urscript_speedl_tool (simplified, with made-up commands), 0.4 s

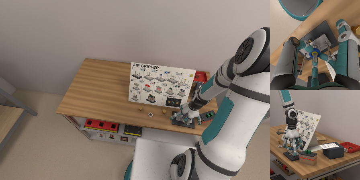R 336 813 345, 0 100 0, 21 0 98, 25, tips 0 -21 131, 90 -29 145, 12 17 132, -12 16 132, -89 -29 145. Base. Camera 867, 0 82 57, 100 0 0

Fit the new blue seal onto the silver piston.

speedl(in_tool([0.000, 0.000, 0.029, 0.00, 0.00, 0.00]), a=5)
rq_move(238)
set_thumb([0.000, 0.000, 0.000])
set_index([0.000, 0.000, 0.000])
set_middle([0.000, 0.000, 0.000])
set_ring([0.000, 0.000, 0.000])
set_little([0.000, 0.000, 0.000])
set_base([0.000, 0.000, 0.000])
